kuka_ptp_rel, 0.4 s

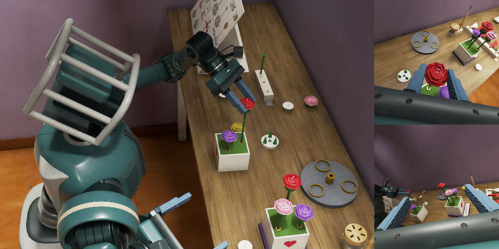R joints 10 56 74 143 -70 83 30, 268 -308 1139, 87 50 -7, 47 -85 -22, 110. L joints 68 40 -29 122 -105 92 23, 461 121 1037, 57 -53 -63, -68 -73 1, 41. Torso joints 244. Base. Camera 166 -817 1944, 9 69 -71, 99 -13 0

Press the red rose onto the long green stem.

L: PTP_REL {A1 -0.61, A2 0.24, A3 -0.02, A4 0.33, A5 -0.24, A6 -0.38, A7 -0.10}
L: GRIP(29.7)
